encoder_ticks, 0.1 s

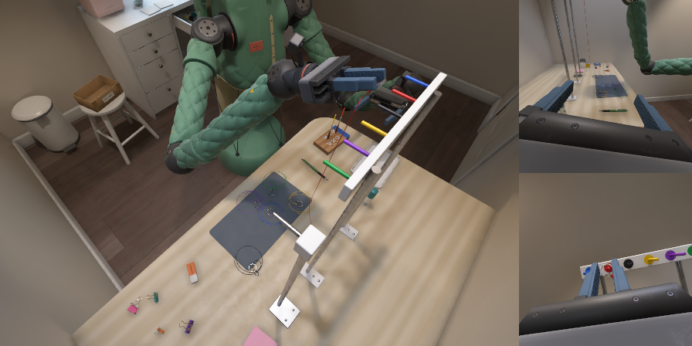R joints 65 42 -27 109 10 -38 -134, 885 -308 1314, 87 18 45, 20 -98 0, 23. L joints 42 14 -16 107 -86 72 -46, 774 1 978, 7 -100 -7, -98 -5 -21, 110. Torso joints 455. Camera 1076 -687 1590, -45 32 -83, 58 81 0
2788,2528,1737,3285,2167,1617,525,23,2522,2211,1866,3262,1070,2867,1523,110,455

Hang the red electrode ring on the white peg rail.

2793,2521,1731,3271,2163,1624,524,0,2522,2212,1867,3263,1071,2868,1523,110,455
